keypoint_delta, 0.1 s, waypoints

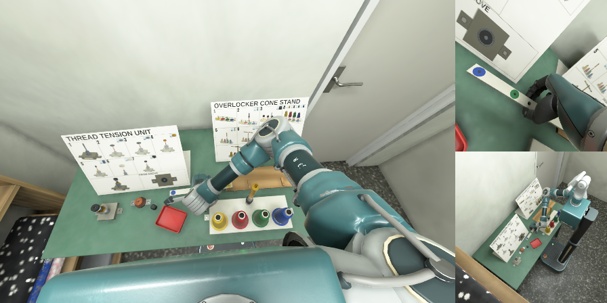R -124 741 227, 3 100 0, -13 0 99, 22, tips 15 27 124, 23 65 125, 6 64 126, -10 40 66, -21 39 60. Base. Head -5 60. Camera 758, 0 87 50, 100 0 0

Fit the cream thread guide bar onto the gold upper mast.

R500499501499500503501501494t500499500i500496500m501501500r500500498l499500499 B500501500 E500499
